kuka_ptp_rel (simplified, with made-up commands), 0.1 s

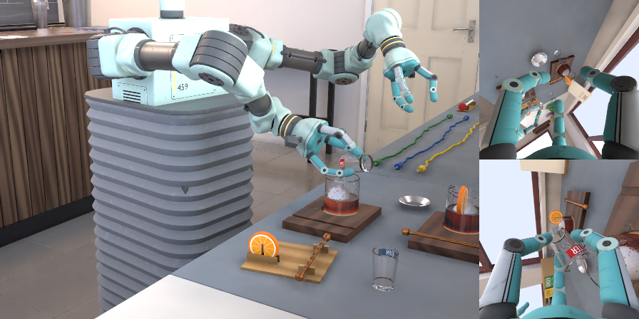R joints 96 6 -124 118 50 -115 9, 572 24 906, 95 12 -30, -32 40 -86, 36, tips 0 -21 147, 25 14 147, -25 14 147. L joints 60 60 -35 110 -136 99 48, 562 327 989, 58 -28 -77, 68 68 27, 60, tips 0 44 146, 21 -12 147, -38 -23 147. Torso joints 284. Base. Camera 1202 -1074 1249, -63 72 -27, 75 66 0

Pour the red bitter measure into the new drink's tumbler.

R: PTP_REL {A1 0.54, A2 1.64, A3 2.36, A4 -0.84, A5 2.40, A6 5.12, A7 -0.64}
R: GRIP(21.3)
L: GRIP(60.0)
